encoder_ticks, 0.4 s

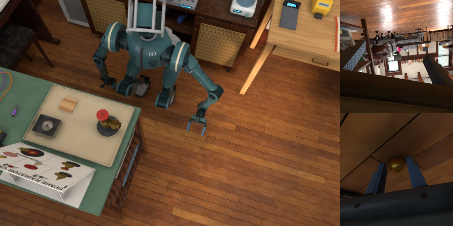R joints 3 32 -93 33 -63 21 1, 5 -360 24, -30 16 -94, -44 -90 -1, 38. L joints 24 59 -121 75 -70 -76 147, 280 442 257, 94 1 -35, 11 94 33, 109. Torso joints 16. Base. Camera 989 434 2121, -39 -11 -91, -33 94 3
2079,2417,988,2427,1336,2282,2064,38,2323,2714,671,2901,1247,1179,3719,109,16,0,0,2048

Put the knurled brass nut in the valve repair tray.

2065,2377,1033,2351,1363,2306,1993,38,2323,2714,671,2901,1247,1179,3720,109,16,0,0,2048
